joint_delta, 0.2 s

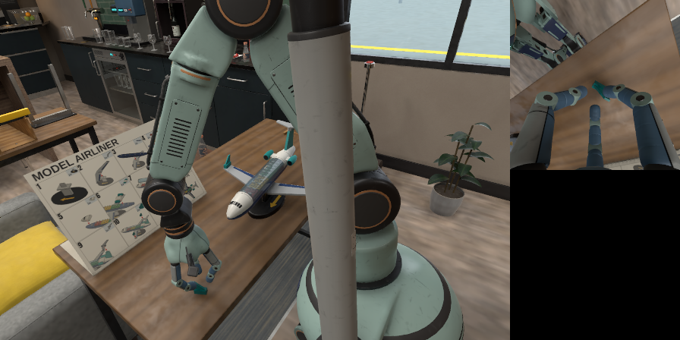R joints -37 17 132 -8 30 16, 235 200 58, -10 -5 -99, 88 46 -11, 29, tips 0 -22 146, 19 11 147, -20 11 146. Torso joints 261. Base. Camera -158 463 631, 52 -66 -54, -80 -60 -5

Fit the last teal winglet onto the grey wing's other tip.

R505533504490464507501t500500500i500500500m501499500 B500500500
